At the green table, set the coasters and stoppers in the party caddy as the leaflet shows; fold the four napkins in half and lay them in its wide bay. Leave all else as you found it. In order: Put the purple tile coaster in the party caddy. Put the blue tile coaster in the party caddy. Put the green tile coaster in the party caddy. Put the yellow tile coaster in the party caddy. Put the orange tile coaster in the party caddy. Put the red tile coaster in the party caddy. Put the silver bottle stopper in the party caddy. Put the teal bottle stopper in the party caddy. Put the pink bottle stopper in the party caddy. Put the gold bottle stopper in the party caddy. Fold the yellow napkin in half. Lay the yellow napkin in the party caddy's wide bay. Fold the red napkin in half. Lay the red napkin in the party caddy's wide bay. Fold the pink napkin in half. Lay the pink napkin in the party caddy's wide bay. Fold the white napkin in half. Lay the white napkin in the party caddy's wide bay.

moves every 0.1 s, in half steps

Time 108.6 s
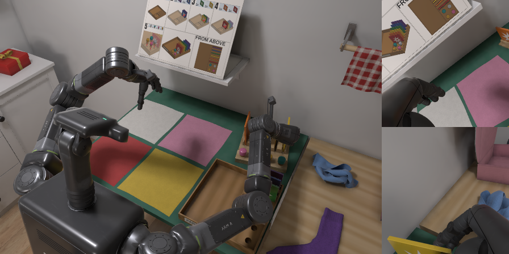C543 R592714471522574563595500467002t515537625i525554626m506555625r490541558l479540552e539701374 L458664468500600500448500414096t515512623i521394624m504394625r487393622l472396602e383661466

R499476497
R497468496
R496460494r499501499l500501499
R496456489
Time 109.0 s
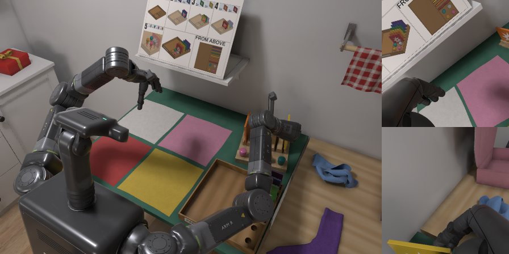C543 R592708470522574563595500467002t515537625i525553626m506555625r490542557l478542551e539699375 L458664468500600500448500414096t515512623i521394624m504394625r487393622l472396602e383660466

R496452485
R491448481r500501499e511478490
R488446474
R488446465
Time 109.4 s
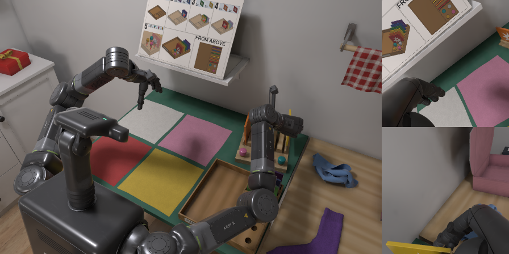C543 R591699466522574563595500467002t515537625i525553626m506555625r490542556l478542551e542695372 L458664468500600500448500414096t515512623i521394624m504394625r487393622l472396602e383661466

R486448460
R484448450t503516494i496489495r500501500
R479450446500498500500
R479452441500496500500
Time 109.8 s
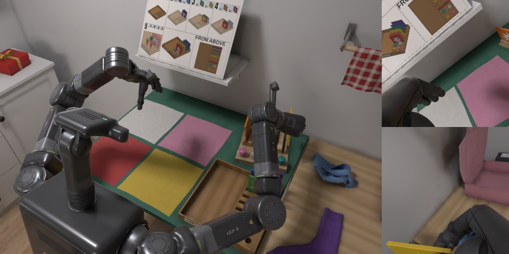C543 R588688456522574564595500468002t514537625i523553626m506555625r490543556l478542551e545694366 L458664468500600500448500414096t515512623i521394624m504394625r487393622l472396602e383661466

R478458443500492500500
R478468448503486499500
R479478450503480499500e522502444
R479486450502474501500
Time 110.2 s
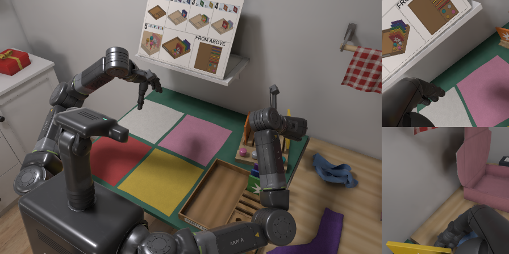C543 R583683445515573566598500479002t514537625i523553626m506555625r490543556l478542551e550695356 L458664468500600500448500414096t515512623i521394624m504394625r487393622l472396602e383661466

R479492450504470502500
R478494452504468500500
R478494452504468500500
R477494454504466500500
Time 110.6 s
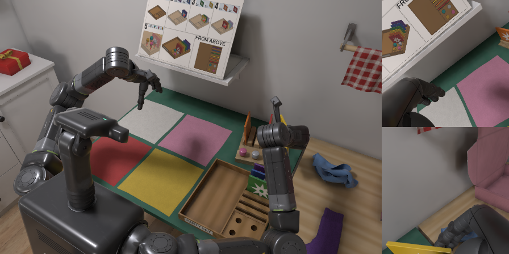C543 R579682435499571570600500501002t514537625i523553626m506555625r490543556l478542551e553697341 L458664468500600500448500414096t515512623i521394624m504394625r487393622l472396602e383661466

R477494454504466500500
R479494455504468500500
R479494455504470502500
R477494454504468502500
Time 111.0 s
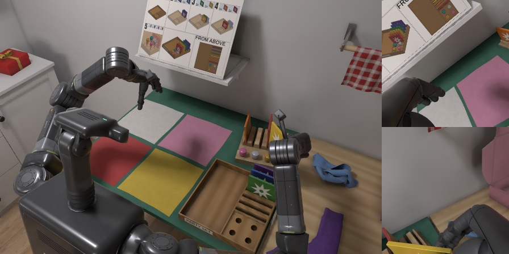C543 R575682427485570570598500521002t514537625i523553626m506555625r490543556l478542551e553698326 L458664468500600500448500414096t515512623i521394624m504394625r487393622l472396602e383661466

R477494454504468500500e495490427
R477494454504466500500e493486426
R477494454504466500500
R477496454504466500500t505516495m500495499
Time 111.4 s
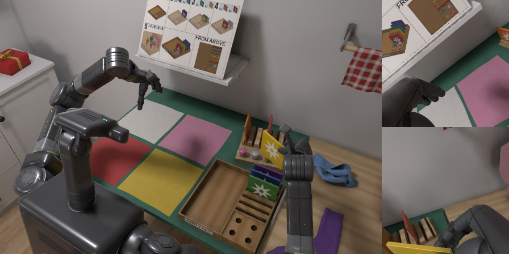C543 R569681417467568566589499546002t514537625i523553626m506555625r490543556l478542551e552696311 L458664468500600500448500414096t515512623i521394624m504394625r487393622l472396602e383661466

R477494456504468500500
R478494457504470502500
R478494457504470502500
R477496456504468500500
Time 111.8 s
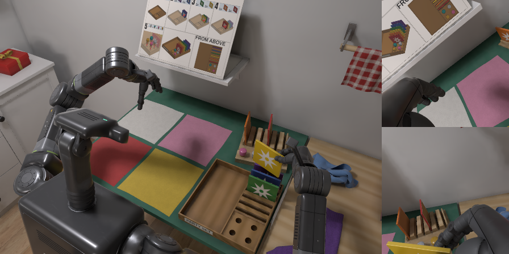C543 R564681407453566559577497564002t515537625i523553626m506555626r490543556l478542551e549690299 L458664468500600500448500414096t515512623i521394624m504394625r487393622l472396602e383661466

R473496459503466499500e479434441
R476496458504466500500e475420449
R481498460504472502500e475432459
R487506467504478502500e481460474
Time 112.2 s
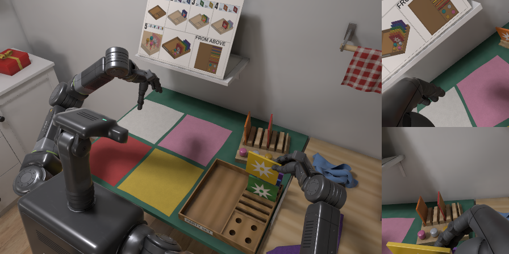C543 R560681399442565549561496579002t515537625i523553626m506555626r490543556l478542551e543676288 L458664468500600500448500414096t515512623i521394624m504394625r487393622l472396602e383661466

R488518479502482501500e488482483
R493530486502488501500e494492493
R495540491502492501500
R497548496
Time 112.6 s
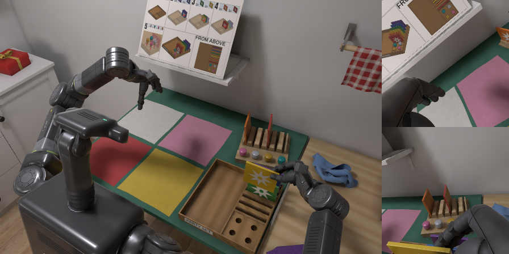C543 R559689396438564545555495584002t515537625i523553626m506555626r490543556l478542551e542672285 L458664468500600500448500414096t515512623i521394624m504394625r487393622l472396602e383661466

R500550500
R502550501
R501546503
R501536503
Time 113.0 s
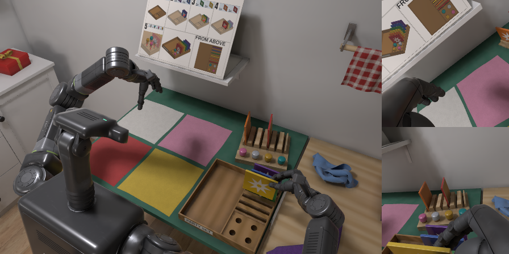C543 R560699397438564545554495584002t515537625i523553626m506555626r490543556l478542551e542673285 L458664468500600500448500414096t515512623i521394624m504394625r487393622l472396602e383661466

R500526500
R500516500
R498508499
hold
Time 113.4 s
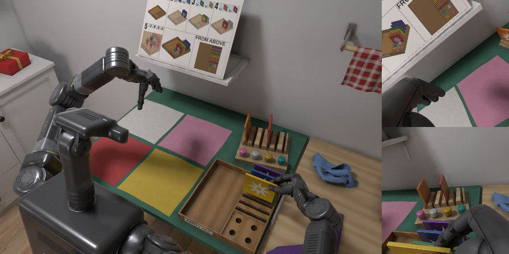C543 R561703397438564545554495584002t515537625i523553626m506555626r490543556l478542551e542674285 L458664468500600500448500414096t515512623i521394624m504394625r487393622l472396602e383661466

hold
hold
R497500501498502499500
R496504503495502497500
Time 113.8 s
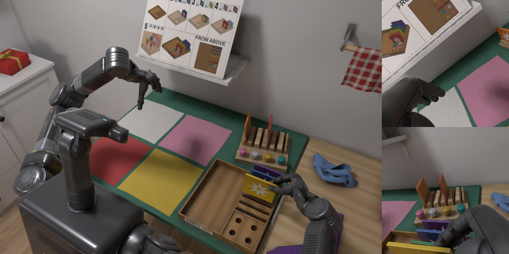C543 R561704397438565545555495583002t515537625i523553626m506555626r490543556l478542551e542673285 L458664468500600500448500414096t515512623i521394624m504394625r487393622l472396602e383661466

R496506505492504498500
R496508505490506498500
R496510505490506498500
R496510505492506498500
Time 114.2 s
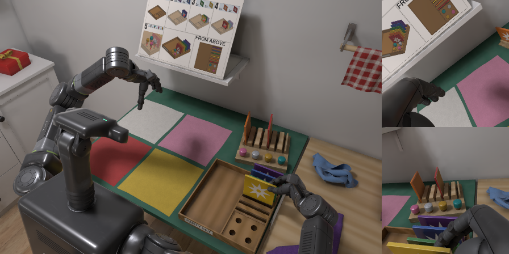C543 R560706398441569542558500581002t515537625i523553626m506555626r490543556l478542551e542674286 L458664468500600500448500414096t515512623i521394624m504394625r487393622l472396602e383661466

R496508503
R497506501497502501500
R498506499
R498504499t504516495i498489496m499495497
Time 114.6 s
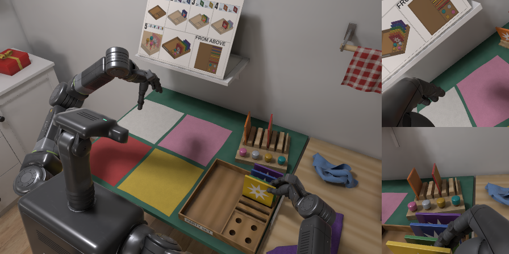C543 R560708398441569542559502581002t515537625i523553626m506555626r490543556l478542551e543674287 L458664468500600500448500414096t515512623i521394624m504394625r487393622l472396602e383661466

R499506497502500501500
R499508497503500504500
R501508498503500504500
R501508498
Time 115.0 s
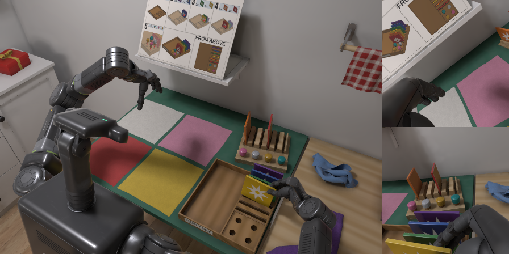C543 R561710398440568543559502581002t515537625i524553626m506555625r490543556l478542551e543675287 L458664468500600500448500414096t515512623i521394624m504394625r487393622l472396602e383661466

R499510497502498501500
R497512496502500501500
R496510498502500501500
R496508498
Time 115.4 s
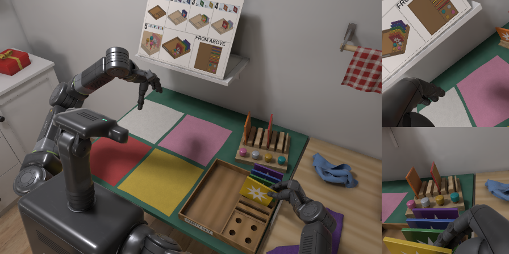C543 R561713398439566543559501581002t515537625i524553626m506555625r490543556l478542551e543675287 L458664468500600500448500414096t515512623i521394624m504394625r487393622l472396602e383661466

R496504500
hold
hold
R495496502
R495494502
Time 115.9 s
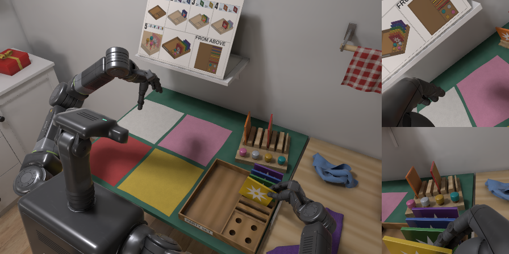C543 R561713398439566543559501581002t515537625i524553626m506555625r490543556l478542551e543675287 L458664468500600500448500414096t515512623i521394624m504394625r487393622l472396602e383661466

R496490500499500497500
R496486500
R496484500498500495500
R496482500496500494500
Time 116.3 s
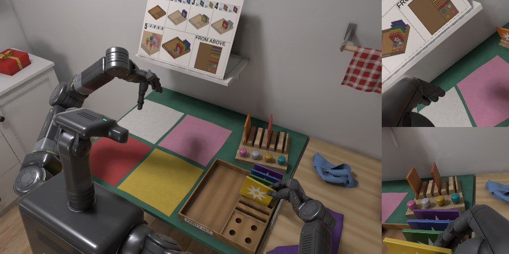C543 R561711398440568543559501581002t515537625i524553626m506555625r490543556l478542551e543674286 L458664468500600500448500414096t515512623i521394624m504394625r487393622l472396602e383661466

R496482500495500491500
R496484500493500490500
R495486502493500488500
R495486502491500487500
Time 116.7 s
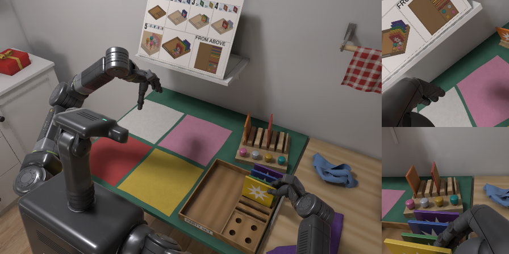C543 R561709398445574540559501581002t515537625i524553626m506555625r490543556l478542551e543674287 L458664468500600500448500414096t515512623i521394624m504394625r487393622l472396602e383661466

R493484501491500487500
R493484501493500488500
R494486499493500488500t502516495m500496498
R496488500493500488500
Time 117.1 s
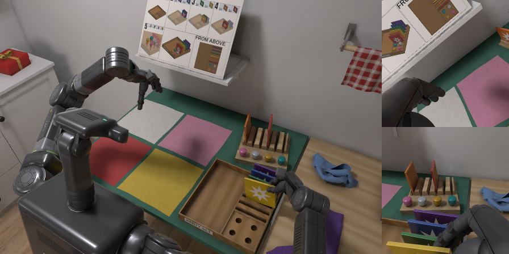C543 R560707398452581535559500581002t515537625i524553626m506555625r490543556l478542551e543674287 L458664468500600500448500414096t515512623i521394624m504394625r487393622l472396602e383661466

R496490500493500490500
R497494501496500494500
hold
R496498498
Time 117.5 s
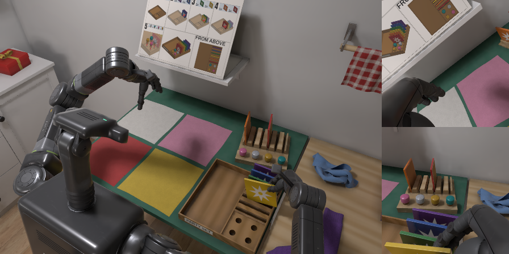C543 R560706398456584532559500581002t515537625i524553626m506555625r490543556l478542551e544676288 L458664468500600500448500414096t515512623i521394624m504394625r487393622l472396602e383661466

R496498498
hold
hold
R497498501501500503500
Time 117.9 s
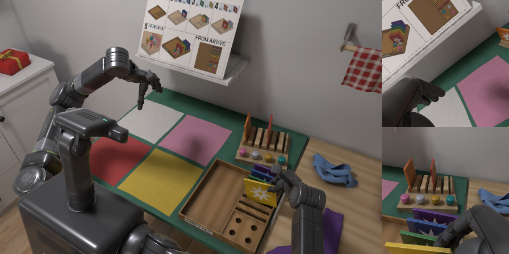C543 R560706398456584532559500581002t515537625i524553626m506555625r490543556l478542551e544676288 L458664468500600500448500414096t515512623i521394624m504394625r487393622l472396602e383661466

R497500501502500505500
R496502500505502509500
R496502500506502511500
R496502500506502511500t504515495
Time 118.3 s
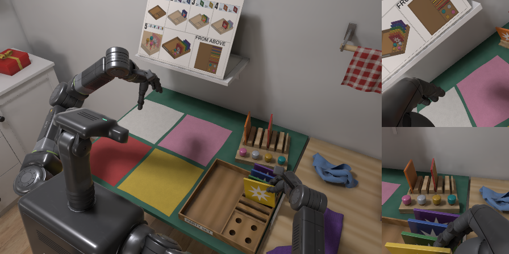C543 R559707398452580535560501580002t515537625i524553626m506555625r490543556l478542551e543675288 L458664468500600500448500414096t515512623i521394624m504394625r487393622l472396602e383661466

R497504501504502511500
R499504497504502511500
R502506496505502509500
R503504495505502509500
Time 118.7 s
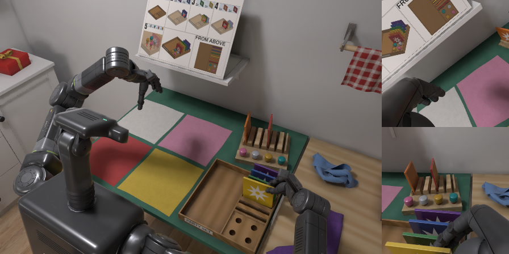C543 R560709399446575538561504579002t515537625i524553626m506555625r490543556l478542551e543674287 L458664468500600500448500414096t515512623i521394624m504394625r487393622l472396602e383661466

R504506495504500506500
R504506497504500506500
R502506496
R500508496503500504500
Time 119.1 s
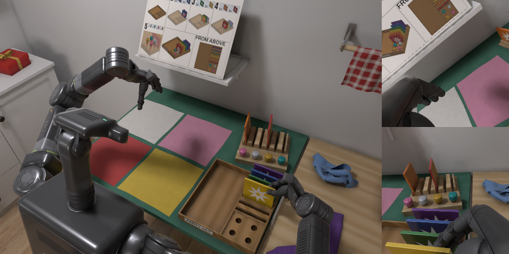C543 R561711398443572539561504579002t515537625i524553626m506555625r490543556l478542551e543674287 L458664468500600500448500414096t515512623i521394624m504394625r487393622l472396602e383661466

R502508496503500504500
R501508498
R500506500501500503500
R498502499
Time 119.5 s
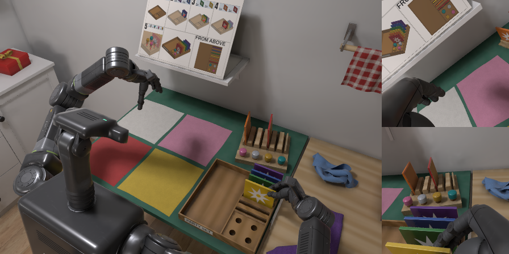C543 R561713398442571540561505579002t515537625i524553626m506555625r490543556l478542551e543675287 L458664468500600500448500414096t515512623i521394624m504394625r487393622l472396602e383661466

hold
hold
R496500498
R496502498t503512496i498491496m500497499
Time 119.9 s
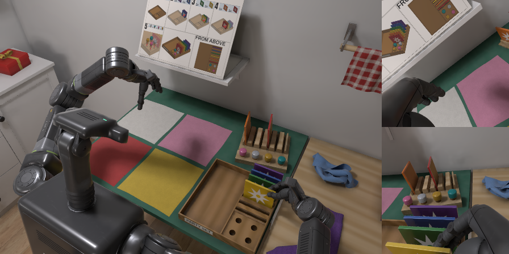C543 R561713398442570540561505579002t515537625i524553626m506555625r490543556l478542551e543675287 L458664468500600500448500414096t515512623i521394624m504394625r487393622l472396602e383661466

R498504499t501504499i499497499m500499500
R498502499t500499500i500501500m500501500
Rt500499500i500502500m500501500
R497496496t500501500i499500500
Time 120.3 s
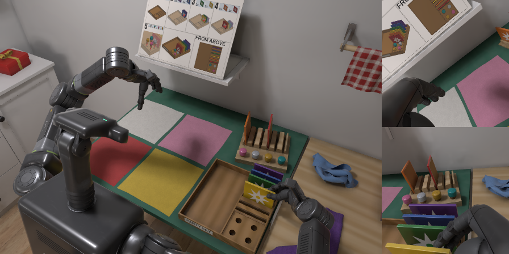C543 R561714397441570540561505579006t514534625i524554626m506556625r490543556l478542551e543675287 L458664468500600500448500414096t515512623i521394624m504394625r487393622l472396602e383661466

R496494494t500501500i500501500m500501500
Rt501498500i500502500m500502500
R497494496t501495499i500508499m500506500r500499502l500499501
R500494496t501496499i500507500r500498506l501498505
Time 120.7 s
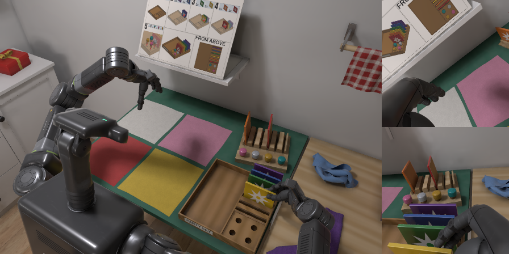C543 R561714397441570540561505579013t515532625i524559626m506560625r490543557l478541551e543674286 L458664468500600500448500414096t515512623i521394624m504394625r487393622l472396602e383661466

R503492495t500499499i500504500m500503500r500499504l500498504
R504490495i500501500r500497504l501498504
R508482493m500499500r500498504l501498503
R511478492l501499503
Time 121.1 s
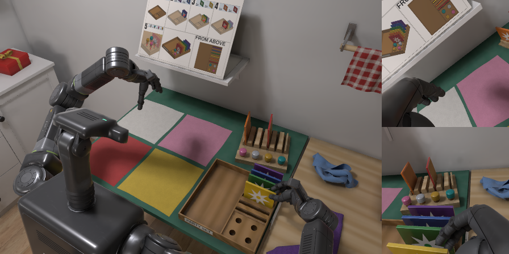C543 R563712395441570540561505579015t515532624i524561626m506562625r490539563l479538557e542673286 L458664468500600500448500414096t515512623i521394624m504394625r487393622l472396602e383661466

R513476491
R513478491r500500502l500500501
R511480492l500500501
R508484493r500501501
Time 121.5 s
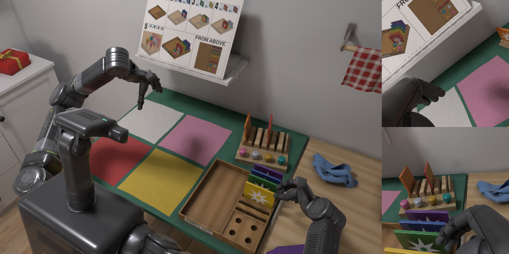C543 R565708394441570540561505579014t515532624i524561626m506561625r490539565l479538558e542673286 L458664468500600500448500414096t515512623i521394624m504394625r487393622l472396602e383661466

Rr500501501l500501501
hold
hold
hold
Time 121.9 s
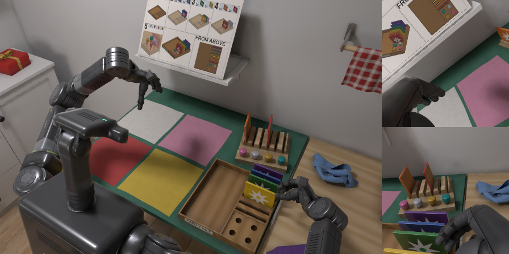C543 R566707394441570540560505579014t515532624i524561626m506561625r490540566l478539559e542673286 L458664468500600500448500414096t515512623i521394624m504394625r487393622l472396602e383661466

R497488501501502498500t500499500i500502500m500502500
R499478502501506498500t500497500i500503500m500503500
R499464506501512498500t500496500i500504500m500504500
R498460508500516500500
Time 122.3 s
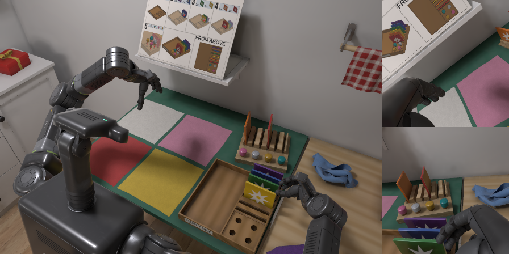C543 R567703395444571544565504576021t515529624i524565626m506565625r490540566l478539559e541671285 L458664468500600500448500414096t515512623i521394624m504394625r487393622l472396602e383661466

R497470507500512500500
Re502508501
R498496499
R497492505500506500500t500498500i500503500m500503500e504516502
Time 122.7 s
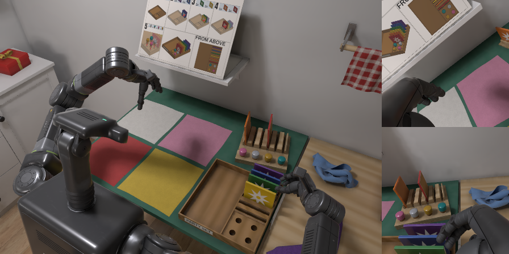C543 R567700395446571546568504573023t515528624i524566626m506566625r490540566l478539559e541671285 L458664468500600500448500414096t515512623i521394624m504394625r487393622l472396602e383661466

R493480523500516500500
R486474544501526498500t500498500m500502500
R479484559501530498500
R475494568503532499500
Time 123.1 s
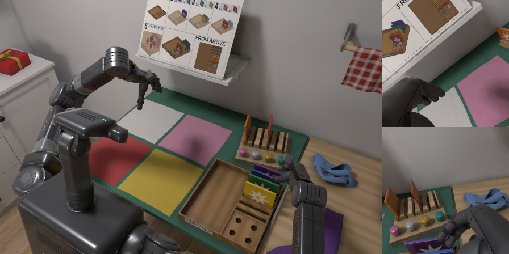C543 R564697405456571555580504560027t515526624i524568626m506568625r490540566l478539559e544676288 L458664468500600500448500414096t515512623i521394624m504394625r487393622l472396602e383661466

R476500570503532499500
R478500569503532499500
R478502571501532498500
R473502576501534498500
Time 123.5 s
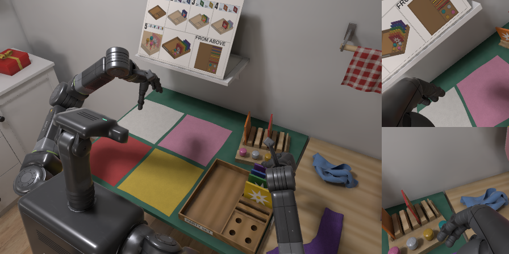C543 R560698420469570564591503541028t515526624i524568626m506568625r490540566l478539559e550696305 L458664468500600500448500414096t515512623i521394624m504394625r487393622l472396602e383661466

R472502578502534496500
R473502576502534496500
R473502576501532498500
R474502574503532499500
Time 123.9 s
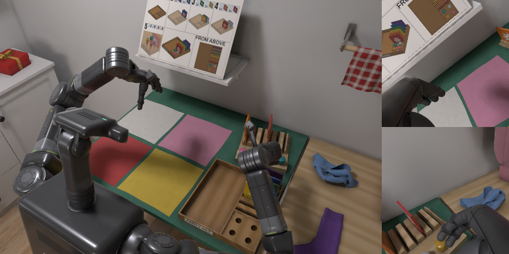C543 R556699437486570570598502518028t515526624i524568626m506568625r490540566l478539559e551707329 L458664468500600500448500414096t515512623i521394624m504394625r487393622l472396602e383661466

R474502574503532499500
R475502572501530498500
R474502574501530498500
R473504576502532496500e467496608
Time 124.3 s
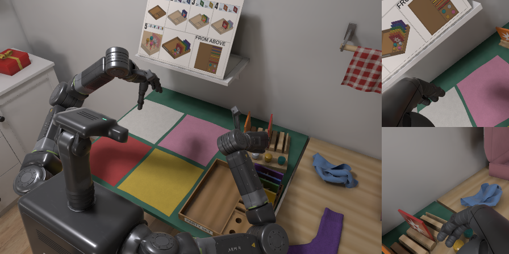C543 R552700453502569572600501496028t515526624i524568626m506568625r490540566l478539559e547710353 L458664468500600500448500414096t515512623i521394624m504394625r487393622l472396602e383661466

R473504576502532496500
R476504570501530498500
R482508562501524498500
R490514550501520498500
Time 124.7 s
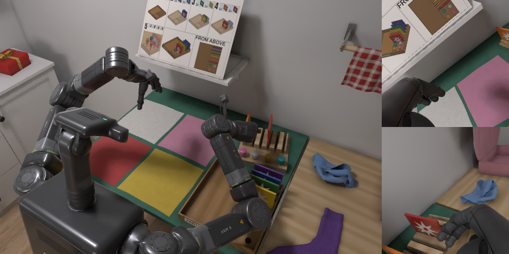C543 R548702467517569571597499477028t515526624i524568626m506568625r490540566l478539559e538708372 L458664468500600500448500414096t515512623i521394624m504394625r487393622l472396602e383661466

R498520541503514499500
R505524536502510501500
R508528530500508500500
R508524526500506500500
